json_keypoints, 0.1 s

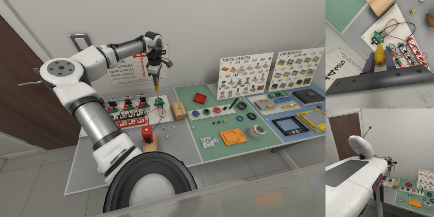R 777 -85 223, -1 -3 -100, -90 44 0, 27. Base. Head -11 52. Camera 243 -15 654, 60 -12 -79, -20 -98 0
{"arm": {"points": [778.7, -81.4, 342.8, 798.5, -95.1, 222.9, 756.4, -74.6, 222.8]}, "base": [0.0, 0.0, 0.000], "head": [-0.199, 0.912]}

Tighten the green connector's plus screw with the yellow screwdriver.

{"arm": {"points": [777.9, -78.2, 342.8, 788.0, -83.1, 222.9, 767.8, -80.7, 222.8]}, "base": [0.2, 0.0, 0.000], "head": [-0.198, 0.911]}
